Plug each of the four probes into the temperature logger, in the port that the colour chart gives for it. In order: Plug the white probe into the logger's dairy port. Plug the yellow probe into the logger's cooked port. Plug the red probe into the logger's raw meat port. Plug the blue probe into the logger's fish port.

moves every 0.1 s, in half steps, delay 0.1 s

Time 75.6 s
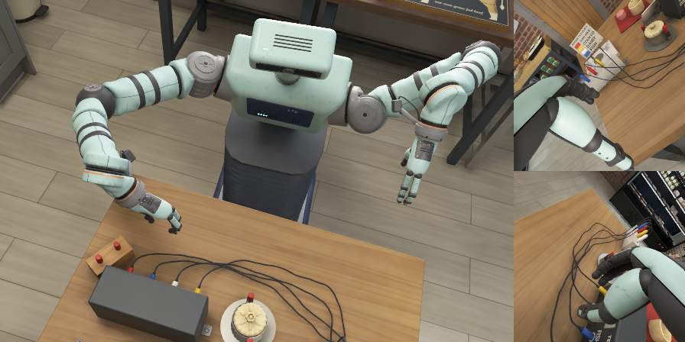C556 R470737373500600500594500467038t512514605i520565605m505565605e425719443 L602710391500600500521500598081t513510603i518411604m503410605e656686467

done
